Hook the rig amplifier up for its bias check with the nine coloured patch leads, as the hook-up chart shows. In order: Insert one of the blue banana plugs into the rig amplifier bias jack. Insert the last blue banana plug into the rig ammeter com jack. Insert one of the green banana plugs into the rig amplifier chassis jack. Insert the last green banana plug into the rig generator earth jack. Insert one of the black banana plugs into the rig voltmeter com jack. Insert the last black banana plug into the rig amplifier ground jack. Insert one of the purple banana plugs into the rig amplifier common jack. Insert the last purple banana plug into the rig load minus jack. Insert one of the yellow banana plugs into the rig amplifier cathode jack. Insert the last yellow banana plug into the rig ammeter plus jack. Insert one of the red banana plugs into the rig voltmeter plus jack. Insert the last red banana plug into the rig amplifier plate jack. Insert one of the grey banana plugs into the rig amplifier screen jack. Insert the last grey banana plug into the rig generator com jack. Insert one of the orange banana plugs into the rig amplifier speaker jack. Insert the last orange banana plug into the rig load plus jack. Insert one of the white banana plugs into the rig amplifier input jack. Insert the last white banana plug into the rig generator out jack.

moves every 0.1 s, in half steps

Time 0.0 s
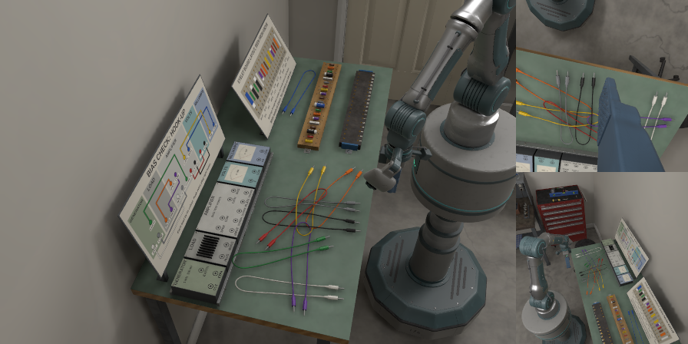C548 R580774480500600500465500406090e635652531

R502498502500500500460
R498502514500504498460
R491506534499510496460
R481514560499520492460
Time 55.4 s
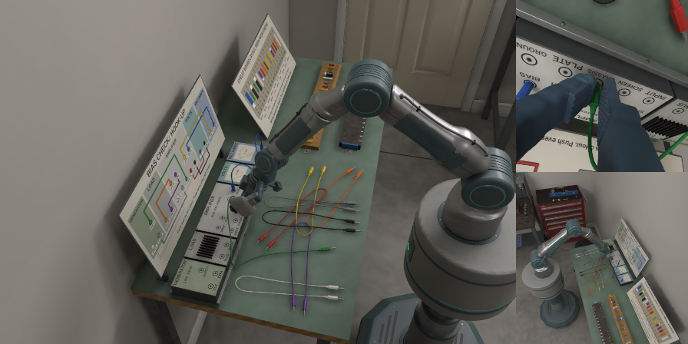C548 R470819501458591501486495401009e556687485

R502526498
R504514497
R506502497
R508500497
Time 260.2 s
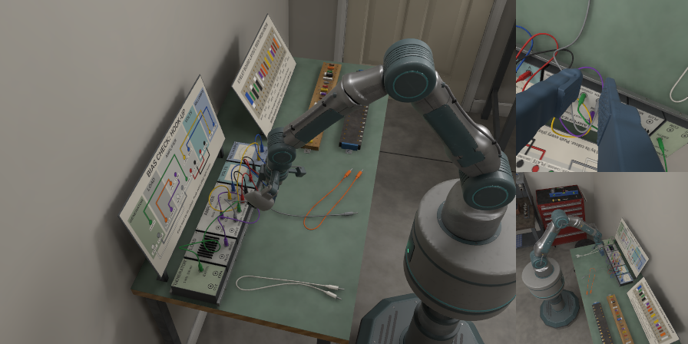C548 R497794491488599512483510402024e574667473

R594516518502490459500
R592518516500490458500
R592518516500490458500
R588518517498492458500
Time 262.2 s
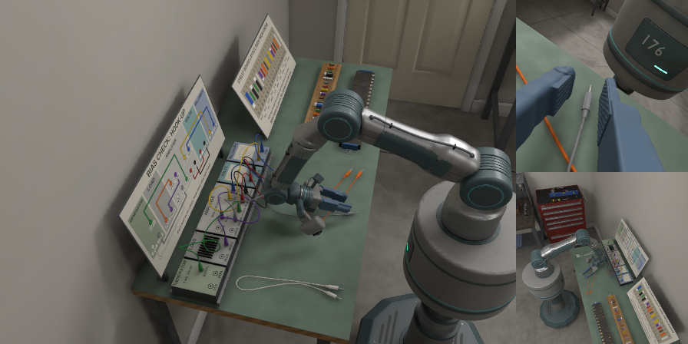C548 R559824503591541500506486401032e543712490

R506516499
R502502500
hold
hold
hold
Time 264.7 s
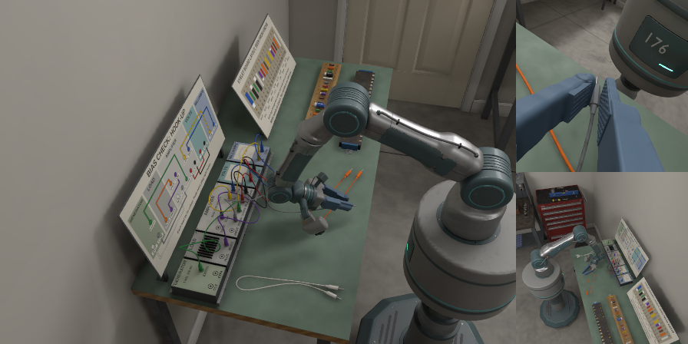C548 R559817502586550508510498401009e546704487

R467436473526492526500
R456452464525490529500
R449464457523490531500
R444474454521492533500
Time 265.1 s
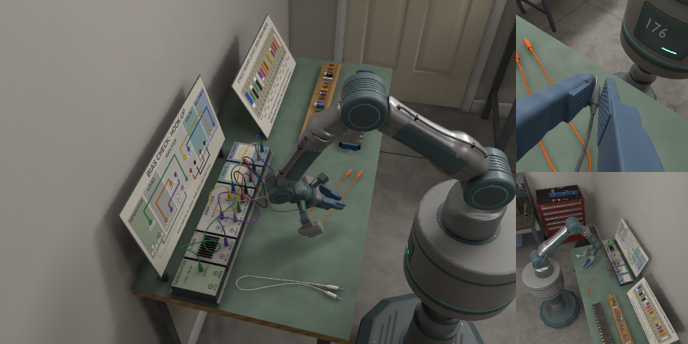C548 R549809494573564523515518403009e553689475

R440480455519492533500
R438482453516494536500
R436484451514496536500
R436484451514498538500
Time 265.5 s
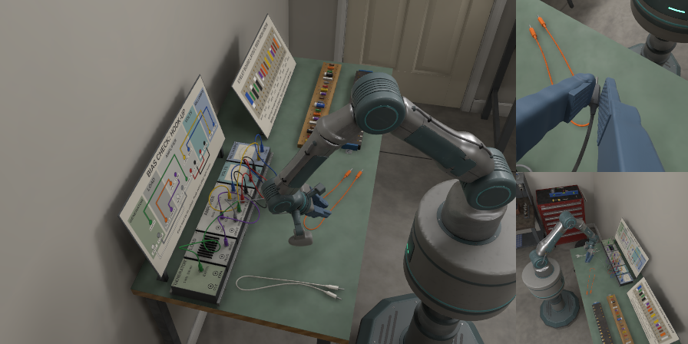C548 R536806484555576534512533406009e558681464

R436484453512500539500
R434482453510502539500
R434482453506504540500
R432482452504506540500
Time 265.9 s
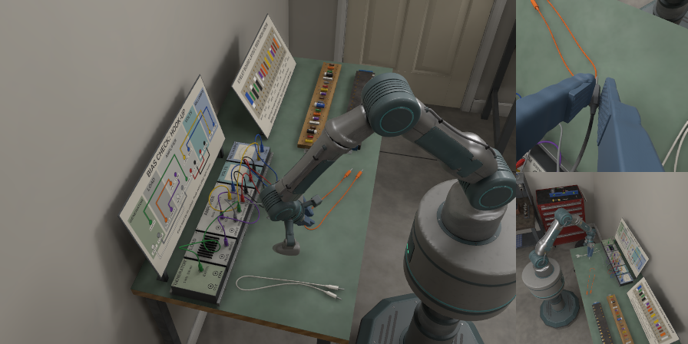C548 R524803476537585539502541409009e563676457

R432484450502506540500
R430484452502508540500
R430482452500510540500
R428482452496512539500
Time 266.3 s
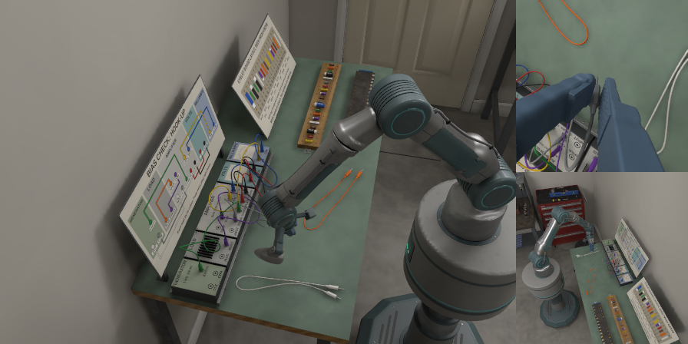C548 R507800464512592538483540410009e566674452

R428482452494512539500
R428482450492512540500
R428482450492512538500
R428482450489514536500
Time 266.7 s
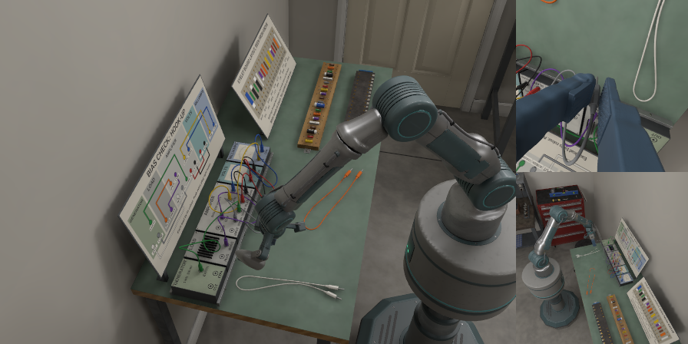C548 R492797454491594533465529411009e568673449

R426484451487514536500
R426484453483514537500
R424486453483514535500
R422496453481516531500
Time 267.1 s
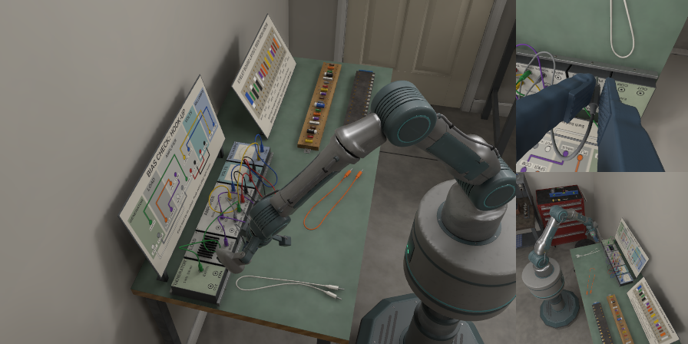C548 R476794444472593525451509413009e567674447

R422512455480518529500
R441542475483516521500
R461564494490512512500
R467562509495506507500
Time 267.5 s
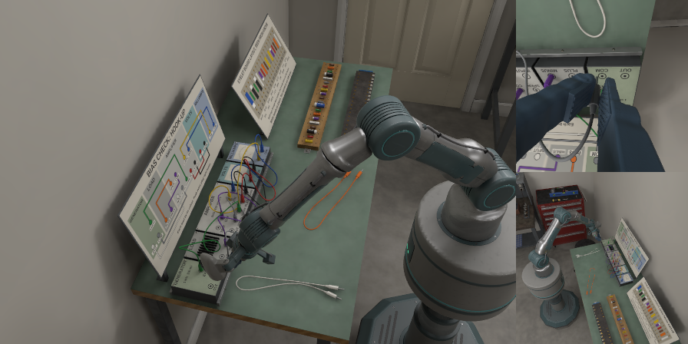C548 R465804439464591520442495419009e560682445

R464542514
R460528514
R460526514
R464528514
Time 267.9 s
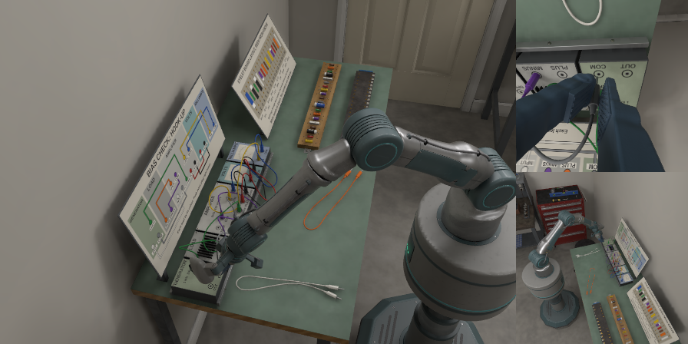C548 R456811442463591520442494419009e553690445

R471524510
R485514506
hold
R504496501
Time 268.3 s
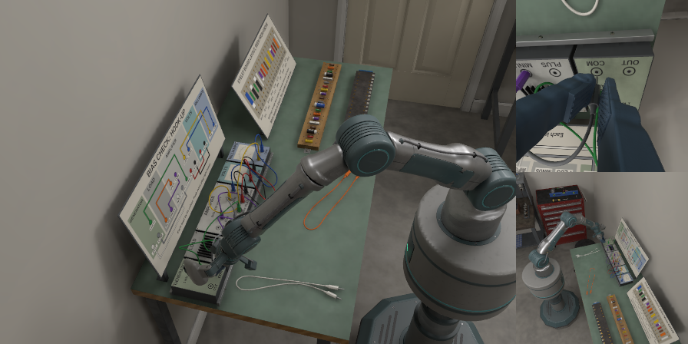C548 R453814443463591520442494419009e550695446

hold
hold
hold
R502502502
R502506502
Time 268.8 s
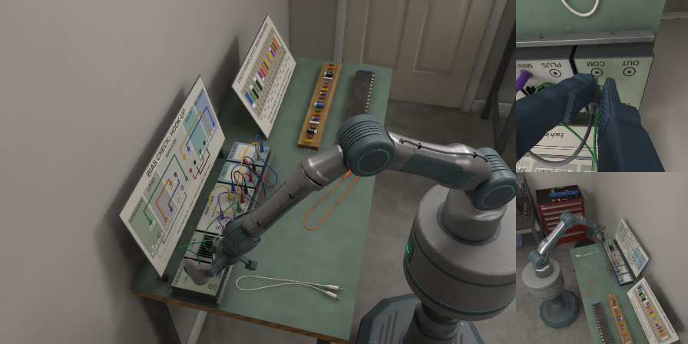C548 R453814443463591520442494419009e550695446

R502510502
R502510502
R502512502
R502514502
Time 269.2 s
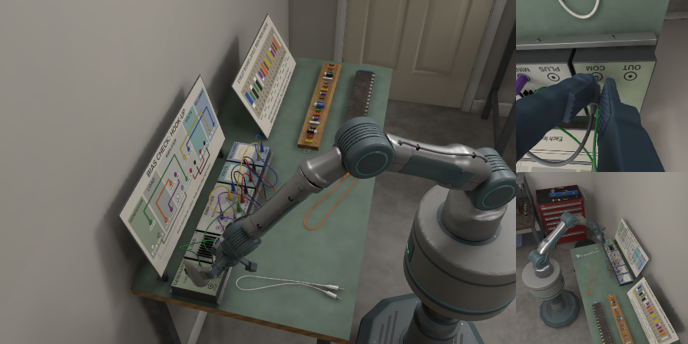C548 R453816443463591520442494419009e549696446

R504522499
R502526500
R502526500
R502526500498500498500
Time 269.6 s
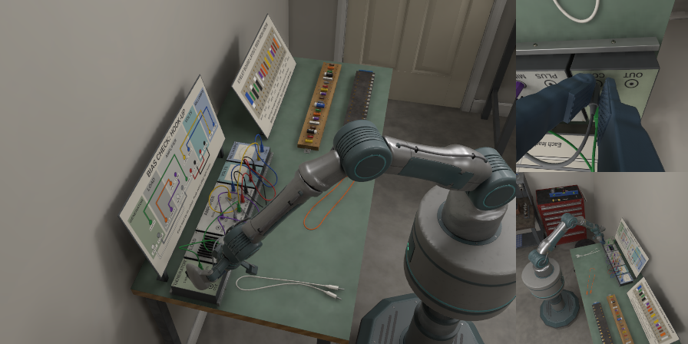C548 R453820443462590520442494419009e548699445

R502526500
R500498502500500500500
hold
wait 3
R500498500500500502510
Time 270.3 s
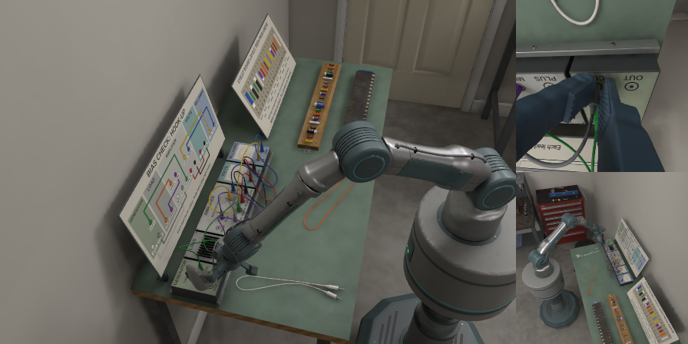C548 R453820443463591520441494419010e548699445

R500498500500500502506
hold
hold
R502498502
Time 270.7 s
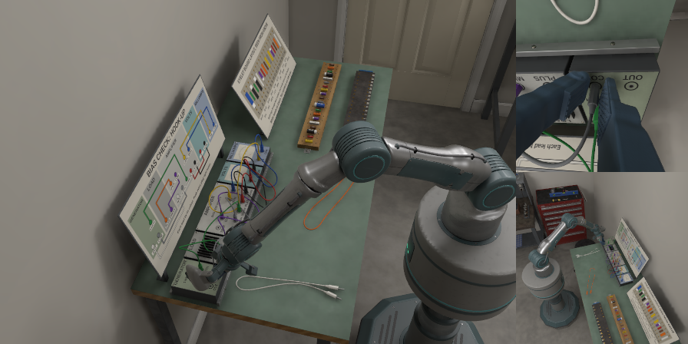C548 R453820443463590520441494419016e548699445

R506484499
R511462494
R519432489502498500500
R530412483504494499508
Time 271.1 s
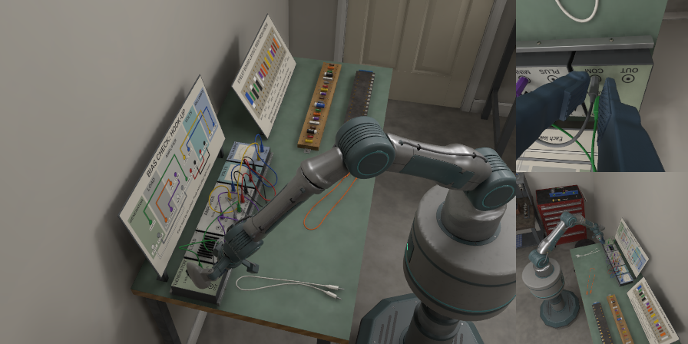C548 R454814442462590521442494419016e551694445

R538406482508486497500
R546412485515476494500
R555428504521472489500
R569448526524472484500
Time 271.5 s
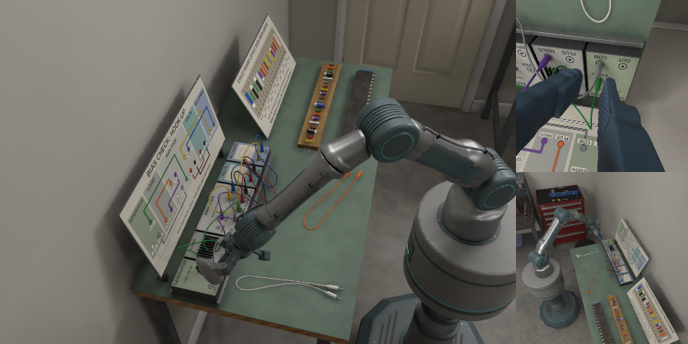C548 R463797439462590524454504411024e561681444

R575472551523476480500
R575492565523480478500
R572506574524482474500
R570510574524482472500
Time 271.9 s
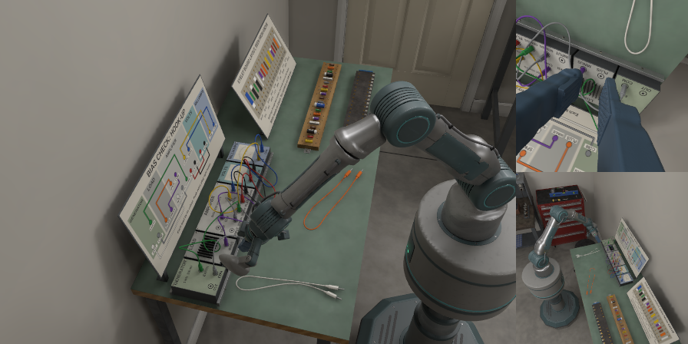C548 R476794449469590531469521407024e567674447

R570510574522482472500
R570510574522482472500
R570510576522482470500
R568510575520482471500
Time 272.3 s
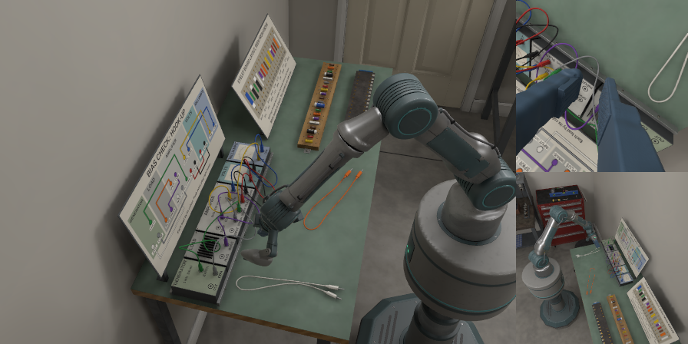C548 R491797465483589543490542410024e568672451

R568508575517484469500
R570508574517484469500
R570510574517484469500
R570510574517486467500
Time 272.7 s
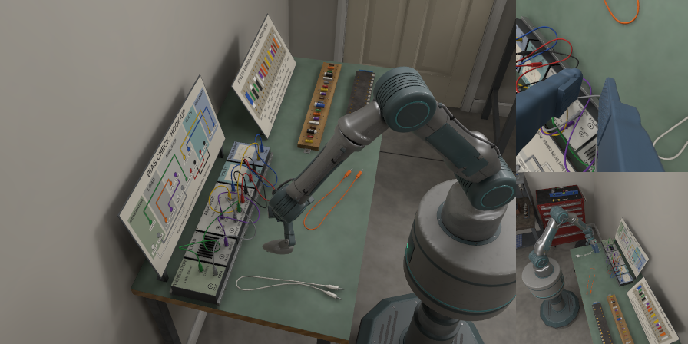C548 R504799480495585552511552416024e569671455

R570508574515486465500
R568508575513486466500
R570508574513488466500
R570508574511488464500
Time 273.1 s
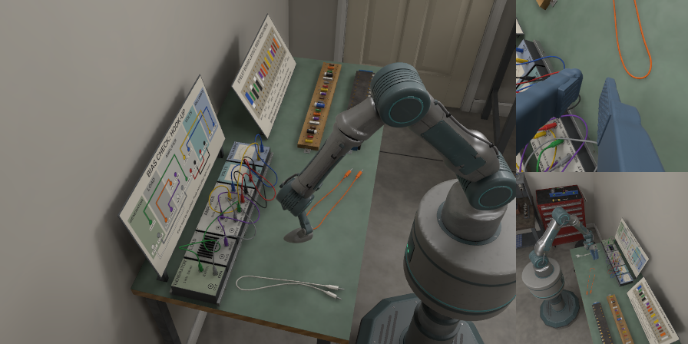C548 R518801495509579560532555423024e567672460

R570508574509490464500
R570508574508490462500
R570510574508492462500
R568508576506492463500
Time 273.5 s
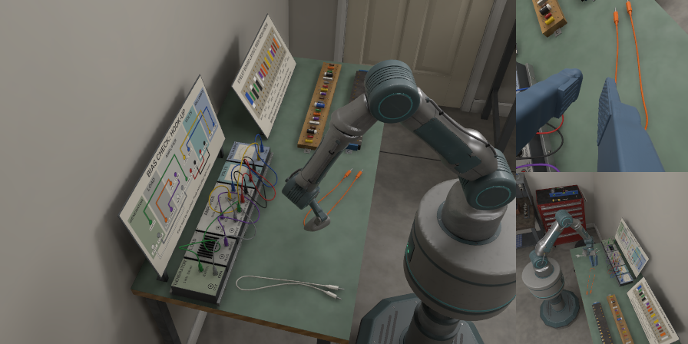C548 R531803510524572566551548429024e564675466

R571508578504494461500
R573508578502494461500
R573510578500496462500
R573508578498498462508
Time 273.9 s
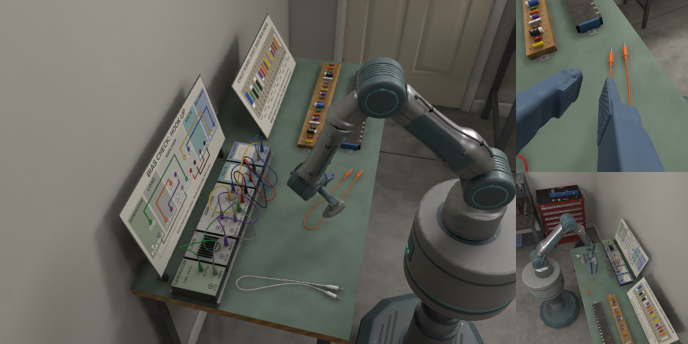C548 R545805526539562568566533432024e561679476

R573510580496498462500
R571514580496500462500
R566526573494500460500
R556540564492498463500
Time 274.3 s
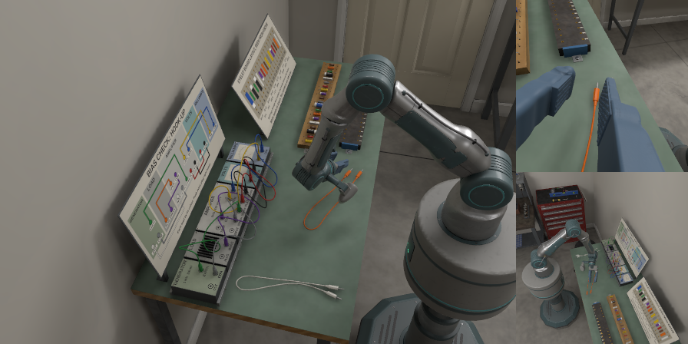C548 R559809541554552566572511432032e557687488

R539556545492494463500
R522564525493490467500
R507562509494488473500
R504552501495490483500
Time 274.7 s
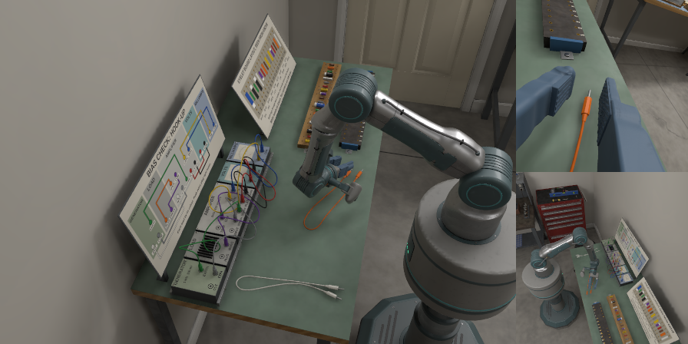C548 R565821548562542566576490436032e550702496

R502534500497494490500
hold
hold
hold
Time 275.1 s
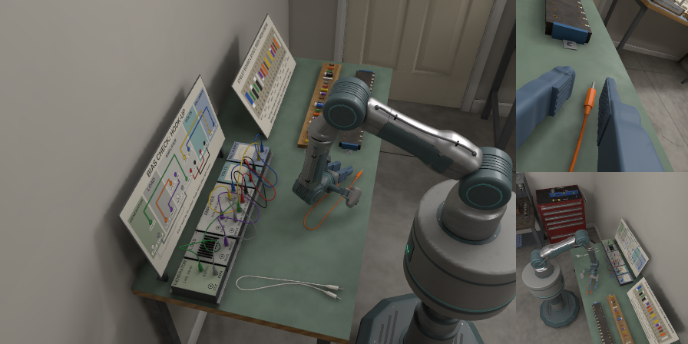C548 R565826548562540567577485438032e547707497

hold
R505506503506498501487
R507512505510498500486
R507518505508498499500
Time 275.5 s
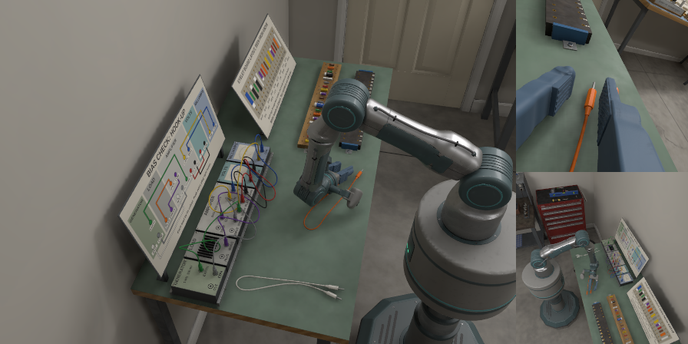C548 R566827549561538569577488438030e546710497

R505518503504500499500
R505516503
R501512504500500500497
R499506504
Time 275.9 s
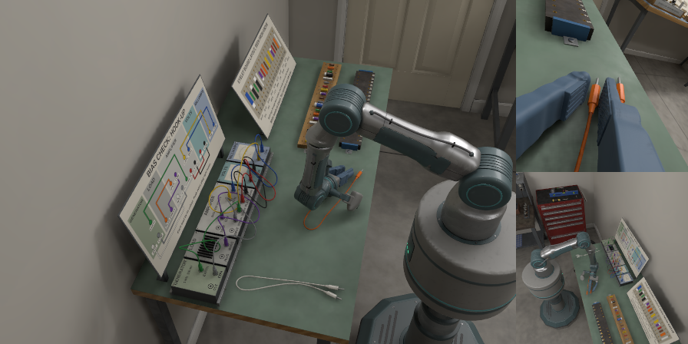C548 R566830550562536570577488438014e545714498

R500506502
hold
R502506500500500500487
hold
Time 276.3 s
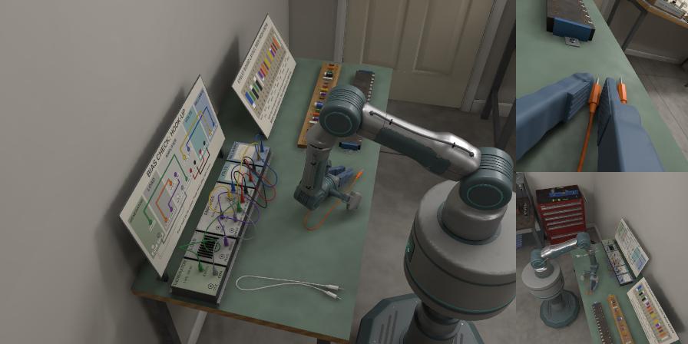C548 R566831550562536570577489438010e545715498

R502506500498500500500
hold
hold
hold
R500482498499502506500
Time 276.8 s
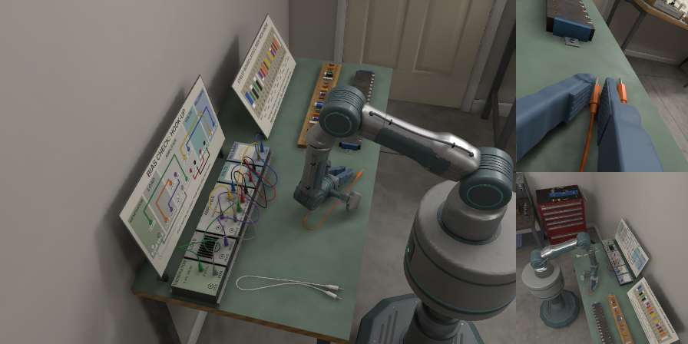C548 R566831550562536570577488438010e545715498

R497458494500504510500
R493430493503510520500
R488420488505516530500
R472418476505516536500
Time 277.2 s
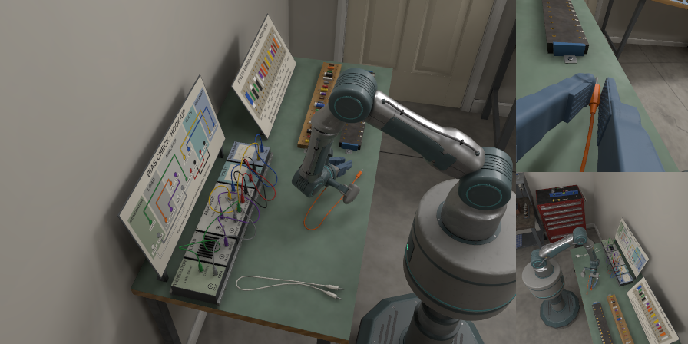C548 R563817549560545566573502432010e551701496

R455426460504512538500
R439442443504508538500
R427458430502506540500
R420470425500506540500
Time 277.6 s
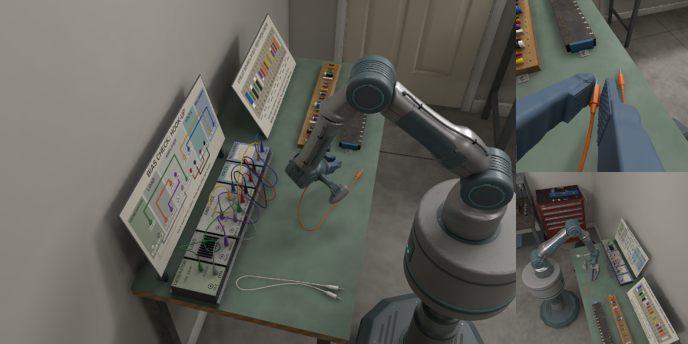C548 R550807537550558564566523428010e558685486

R419474423496506541500
R420476425494508539500
R422476425494508539500
R420478427492510540500
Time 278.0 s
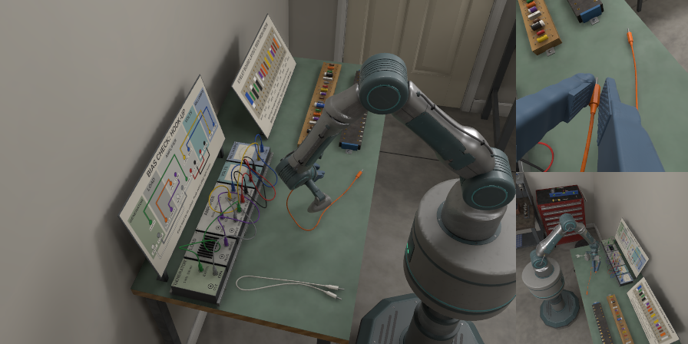C548 R534802521535572560554537424010e563677476

R420478427490510540500
R420478429490512538500
R422476429488512538500
R422476429487512536500
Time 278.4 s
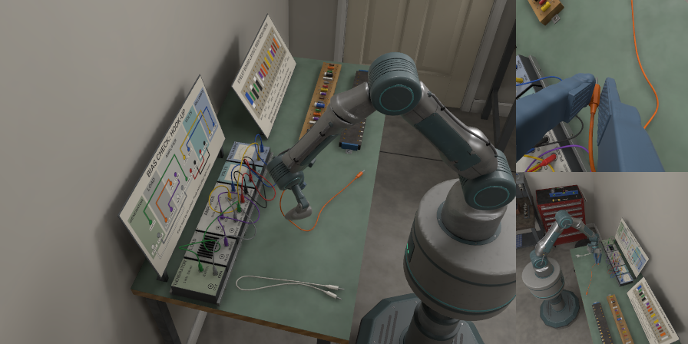C548 R517798507519583552536543417010e567672469

R420476429485514537500
R420478429485514535500
R418476430483516535500
R418476428481516535500
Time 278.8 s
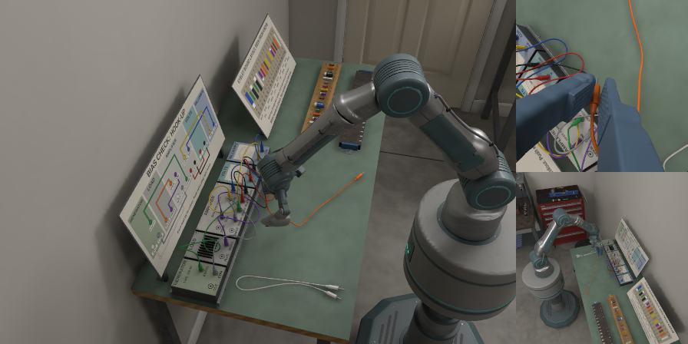C548 R503794494506590544519542411010e569670465

R418476430481516535500
R418480438481516533500
R413482451481518531500
R408484470480520529500
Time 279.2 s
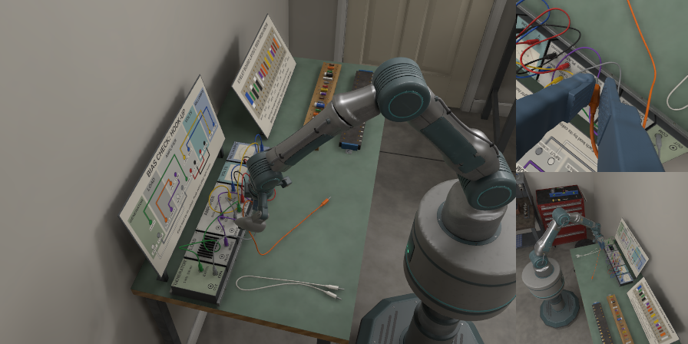C548 R486790481489594532499532405010e568671462

R407488486480522529500
R410492506482526529500
R412496520482526527500
R411496528482526527500
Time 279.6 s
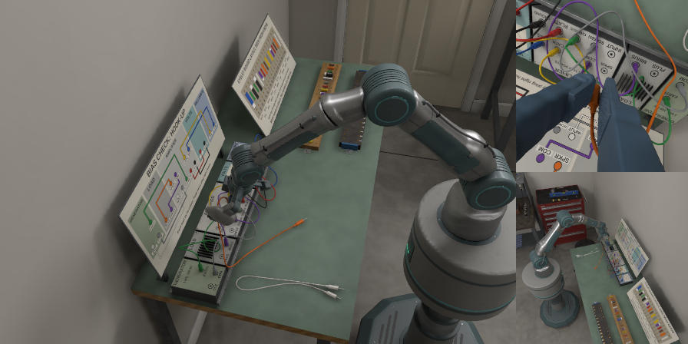C548 R464788481475594522475516404010e563676465

R412502530482526527500
R414520531482528525500
R421540528481528521500
R445566523484524515500
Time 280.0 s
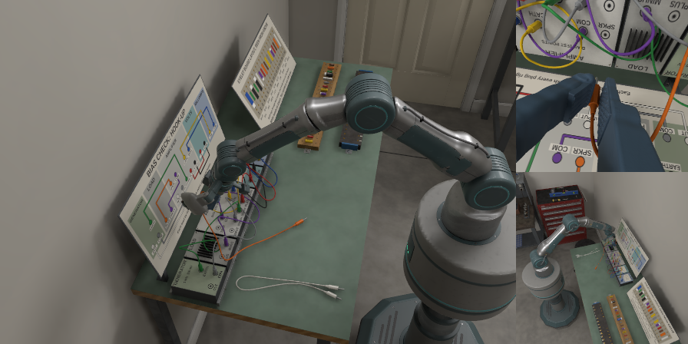C548 R449792485466593516458500409010e555685469

R472580514489518508500
R493572509495510505500
R501556506
R509544503
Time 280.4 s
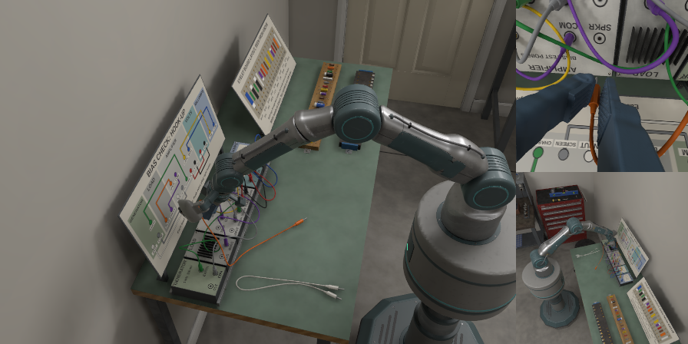C548 R445807487463592514450494413010e549694471

R514540498
R525530494
R535516491
R539506488
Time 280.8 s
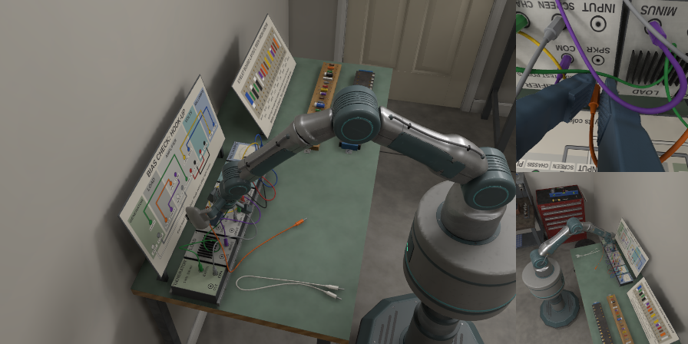C548 R450813485463592515450494413010e549694471

R535500489500500498500
R521498495
hold
hold
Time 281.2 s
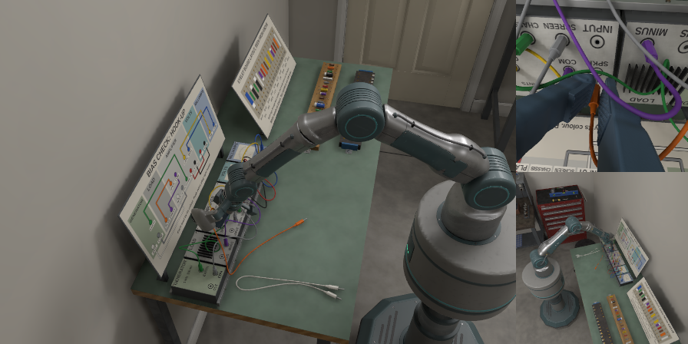C548 R453813484464592515450494413010e550692470

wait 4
R504496501
hold
hold
R502498502
hold
hold
R504502501
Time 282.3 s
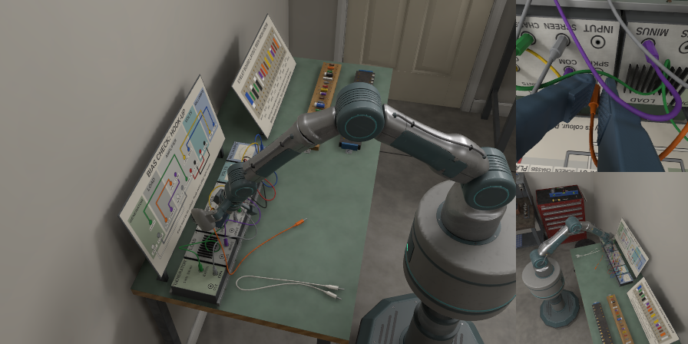C548 R453813484464592514450494413010e550692470

R504506499
R502510500
R502510500
R502512502
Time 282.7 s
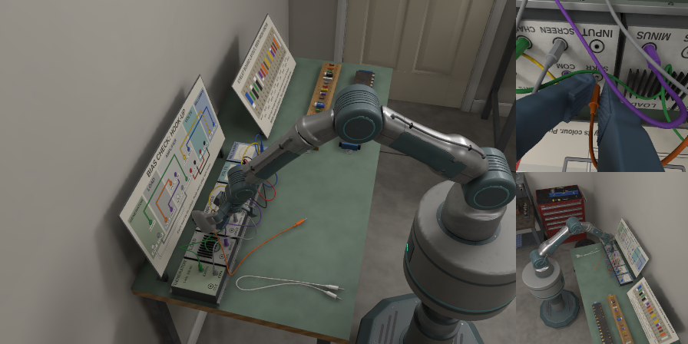C548 R453816484464592514450494413010e549693470

R502514502
R502518502
R502522502
R502528502
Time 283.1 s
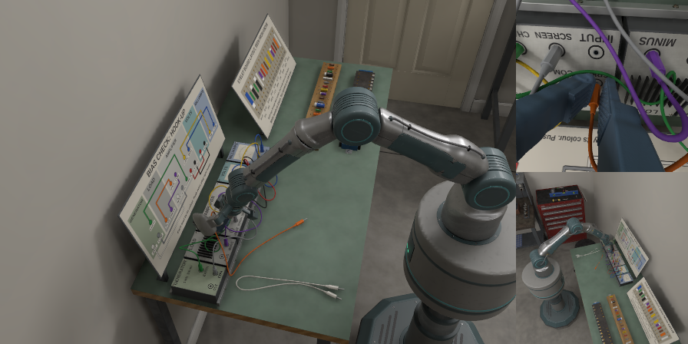C548 R453819484464592515450494413010e548695470

R502524500
R502524500
R502518500
R504506499
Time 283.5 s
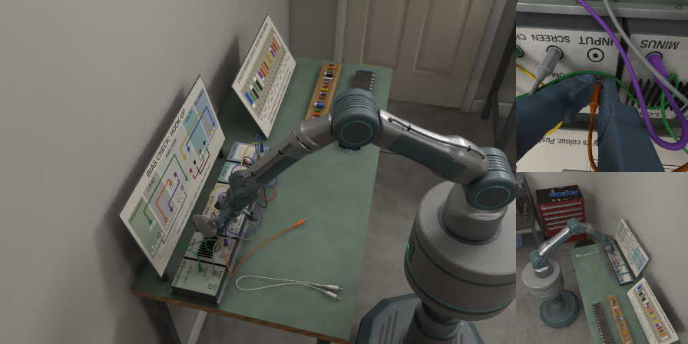C548 R453820484463592515450494413010e547697470

R504496499
R504494499
hold
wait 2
R504494499500500500510
